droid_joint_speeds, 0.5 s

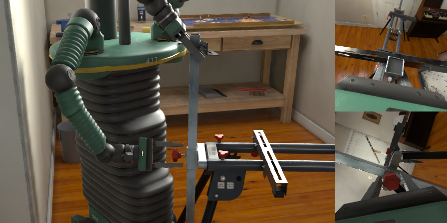R joints 50 109 22 90 81 65 42, 480 -89 821, 66 75 -1, 40 -36 -85, 58. L joints -15 46 53 80 108 -95 124, 519 -46 1174, 43 49 -75, 75 -66 0, 30. Torso joints 739. Camera 1487 -1000 1488, -71 61 -35, 65 76 1

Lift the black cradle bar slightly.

[0.06, 0.02, 0.04, 0.00, -0.06, -0.05, -0.94, 0.81, 0.00, 0.00, 0.00, 0.00, 0.00, 0.00, 0.00, 1.00, 0.000]
